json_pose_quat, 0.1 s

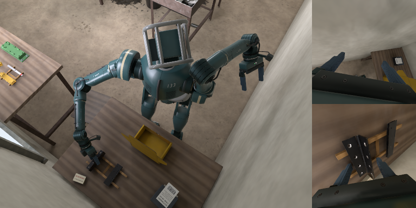R 557 -284 838, 41 40 -82, 23 82 52, 72. L 5 437 1291, 48 43 -76, 78 -60 16, 110. Base. Camera 678 202 2227, -40 -17 -90, -34 94 -2
{"right": {"position": [0.557, -0.284, 0.838], "rotation": [0.172, 0.169, 0.939, 0.246], "gripper": 0.072}, "left": {"position": [0.005, 0.437, 1.291], "rotation": [0.082, -0.831, -0.437, -0.334], "gripper": 0.110}, "base": [0.000, 0.000, 0.000]}

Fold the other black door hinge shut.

{"right": {"position": [0.557, -0.284, 0.833], "rotation": [0.174, 0.169, 0.937, 0.250], "gripper": 0.049}}
